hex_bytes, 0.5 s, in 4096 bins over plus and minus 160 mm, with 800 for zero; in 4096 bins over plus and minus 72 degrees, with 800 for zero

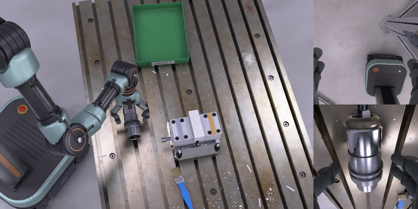R -86 1576 635, 6 95 -32, 98 0 19, 78, tips 0 -48 145, 12 47 147, -12 47 147. L -510 1488 1265, 0 100 0, 83 0 -56, 126, tips 0 75 145, 12 -74 147, -12 -74 147. Camera 1630, 0 92 40, 100 0 0

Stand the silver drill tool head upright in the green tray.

8437FB8CA80080080081B8008188008007E17FE8007E7800800800800800800800000800800800800800800800800800
